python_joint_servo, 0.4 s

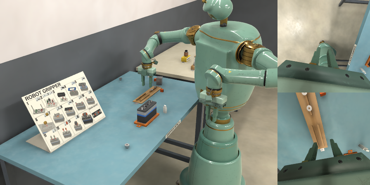R joints 61 71 -71 124 106 -103 50, 362 -319 107, 0 -1 -100, -56 83 -1, 42. L joints 99 77 -98 126 121 -104 -74, 364 340 186, 1 0 -100, 41 -91 0, 23. Torso joints 382. Base. Camera 1147 1261 845, -38 -83 -41, -91 42 -2
right.servo_j([1.070, 1.234, -1.244, 2.166, 1.841, -1.797, 0.876])
right.gripper.move(0.042)
left.servo_j([1.732, 1.335, -1.715, 2.191, 2.105, -1.807, -1.300])
left.gripper.move(0.023)
torso.move(0.382)
base.move(0.000, 0.000, 0.000)

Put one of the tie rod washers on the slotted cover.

right.servo_j([0.901, 1.561, -1.260, 2.268, 1.691, -1.481, 0.590])
left.servo_j([1.733, 1.335, -1.716, 2.192, 2.105, -1.808, -1.298])
